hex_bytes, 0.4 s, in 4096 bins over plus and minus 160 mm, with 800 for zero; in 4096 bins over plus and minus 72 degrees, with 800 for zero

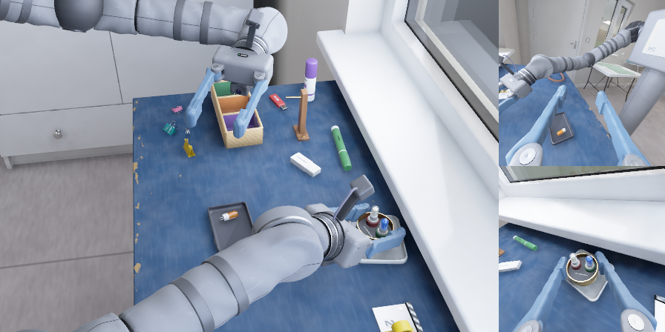R 209 678 615, 64 50 58, 67 1 -75, 56. L -52 532 704, -29 11 -95, -96 -5 29, 62. Camera 713, 0 67 75, 100 0 0

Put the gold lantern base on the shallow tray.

7C87FE82B8008008006DD8008008008008008007FA
